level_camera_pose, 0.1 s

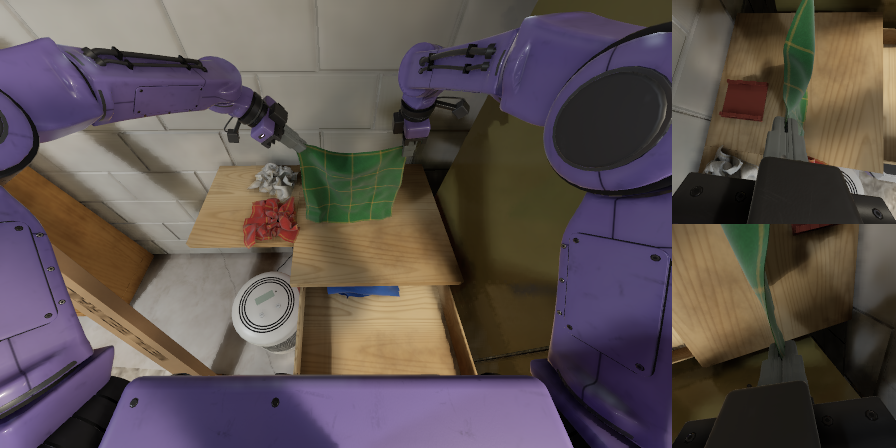R 189 368 505, 14 96 24, 0 -24 97, 5. L -94 354 504, 62 76 19, 0 25 -97, 2. Base. Head 0 54. Camera 1529, 0 81 58, 100 0 0
R547592376514596524500476597005 L476588376562576519500525403002 B500500500 E500500

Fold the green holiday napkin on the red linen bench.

R547592376514596524500476597000 L476588376562576520500525403000 E500499
